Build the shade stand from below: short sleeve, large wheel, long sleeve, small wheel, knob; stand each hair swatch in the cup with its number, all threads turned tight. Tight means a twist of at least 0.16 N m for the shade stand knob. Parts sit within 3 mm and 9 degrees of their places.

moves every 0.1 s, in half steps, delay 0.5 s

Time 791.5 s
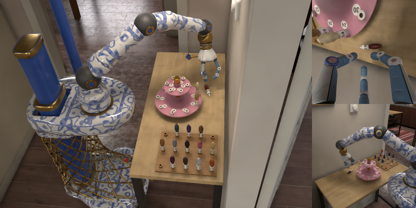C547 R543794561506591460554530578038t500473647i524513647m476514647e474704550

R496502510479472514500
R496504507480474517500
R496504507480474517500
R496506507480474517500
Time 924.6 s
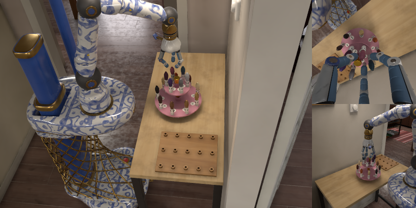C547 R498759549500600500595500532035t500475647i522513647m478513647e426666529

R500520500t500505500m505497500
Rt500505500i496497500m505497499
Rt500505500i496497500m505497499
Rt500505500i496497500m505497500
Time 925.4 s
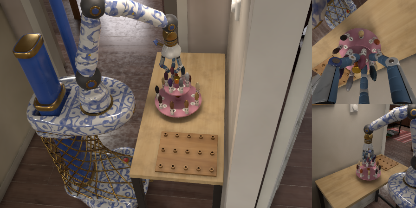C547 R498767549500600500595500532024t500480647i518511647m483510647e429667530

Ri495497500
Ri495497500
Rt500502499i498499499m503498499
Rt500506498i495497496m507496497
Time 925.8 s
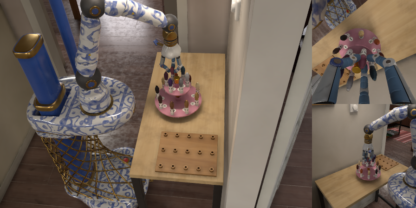C547 R498767549500600500595500532019t500481647i513508647m485510647e429667530

hold
Ri494496496m507496496
Rt500506497i493496496m508495496
R500500503m507495496
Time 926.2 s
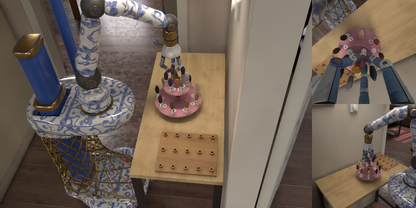C547 R498767549500600500595500532016t500481647i508505647m484510647e429667530

R502500507t500505498i494497497m506495497
R500500508t500502500i498499499m502498499
Rt500499500i501500500m499500500
Rt500499500i501501500m499501500
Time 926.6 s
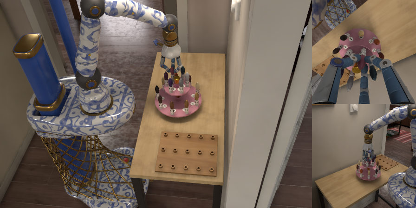C547 R498767549500600500595500532013t500483647i508505646m486509647e429667530

Rt500498500i502501500m499501500
Rt500498500i502501500m498501500
Rt500496500i504502500m496502500
Rt500497500i506503500m497501500
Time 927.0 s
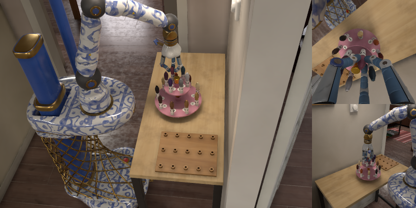C547 R498767550500600500595500532013t500482647i508505646m486509646e430667531

Rt500499500i508504500m499500500
hold
Rt500501500
hold
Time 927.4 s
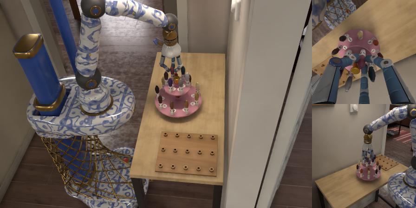C547 R498767550500600500595500532018t500480647i510506646m484511647e430667531

hold
hold
hold
hold
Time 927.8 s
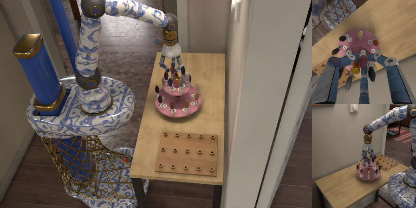C547 R498767550500600500595500532026t500478647i517510646m482511647e430667531

Rm499500500
hold
hold
hold
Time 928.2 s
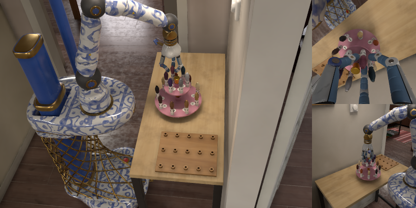C547 R498767550500600500595500532027t500478647i518510646m482511646e430667531

hold
hold
R500498500
R500488500
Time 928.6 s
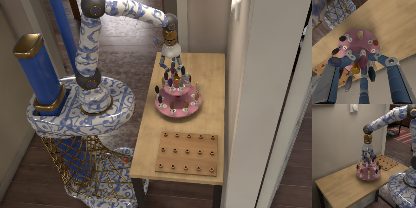C547 R498767550500600500595500532027t500478647i518510646m481511647e430667531

R500474500
R500454500
R500438497t500498499i503502500m498501500
R499432489t500492499i507505500m493504500
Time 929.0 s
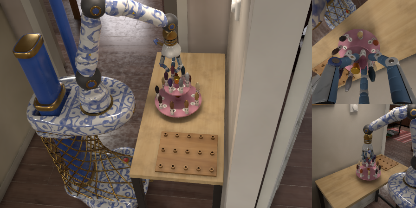C547 R498767550500600500595500532027t500478647i518510646m481511647e430667531

R497436473t500487500i512507500m489506500
R494454444t500487500i512507500m488507500
R490476418t500491500
R488490403
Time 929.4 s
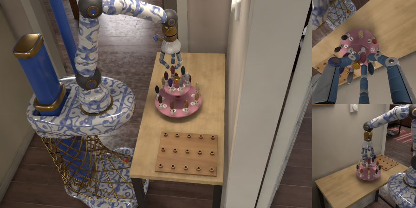C547 R498760550500600500595500532027t500478647i518510646m481511647e427666530

R486496396
R486498393
R485498392
R486498393
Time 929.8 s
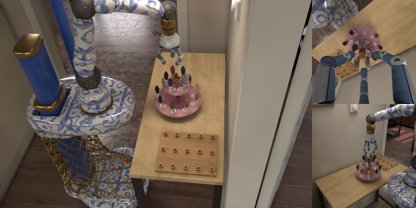C547 R497749542500600500595500532054t500465646i530517646m470517647e422665527

R486498396
R487498402
R487498413
R493498437
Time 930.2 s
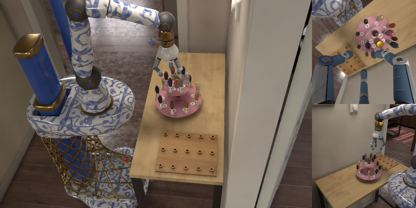C547 R495748520500600501595500532060t500462646i533519646m467519647e417664523

R495498461497500500500
R498500482
hold
hold
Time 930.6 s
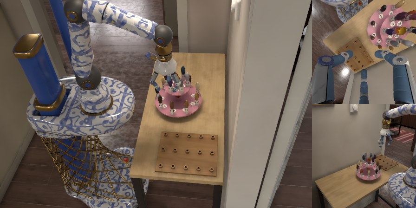C547 R492748499500600501595500532060t500462646i533519646m467519647e416664520

hold
hold
hold
hold
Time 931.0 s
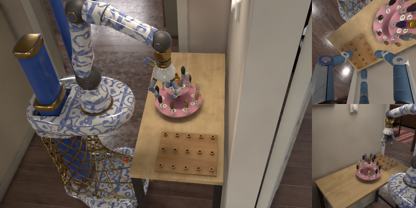C547 R491747492500600500595500532060t500462646i533519646m467519647e417664519

hold
hold
hold
hold
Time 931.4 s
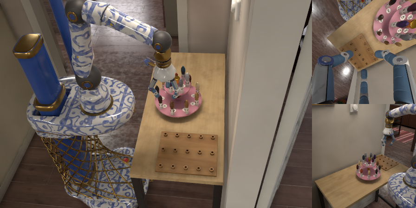C547 R491747492500600500595500532060t500462646i533519646m467519647e417664519

hold
hold
hold
hold
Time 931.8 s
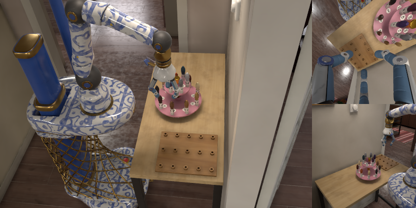C547 R491747492500600500595500532060t500462646i533519646m467519647e417664519

done
